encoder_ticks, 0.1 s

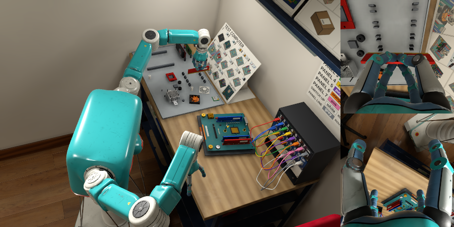R joints 123 66 -82 113 -55 93 149, 367 -177 242, 0 -1 -100, -24 97 -1, 126, tips 0 -73 123, 72 0 123, 0 72 123, -72 0 123. L joints 81 102 -79 75 -74 90 60, 403 648 119, -1 1 -100, 36 93 1, 6, tips 0 9 123, 9 0 122, 0 -10 123, -10 0 123. Torso joints 314. Base. Camera 312 -854 1326, -2 68 -73, 99 10 5
3451,2803,1119,3338,1426,3102,3748,126,0,-73,123,72,0,123,0,72,123,-72,0,123,2969,3210,1149,2902,1205,3070,2729,6,0,9,123,9,0,122,0,-10,123,-10,0,123,314,0,0,2048

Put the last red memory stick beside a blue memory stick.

3450,2803,1118,3340,1424,3100,3748,126,0,-73,123,72,0,123,0,72,123,-72,0,123,3006,3156,1160,2942,1194,3094,2808,0,0,-9,111,-14,0,106,0,16,105,14,0,106,315,0,0,2048
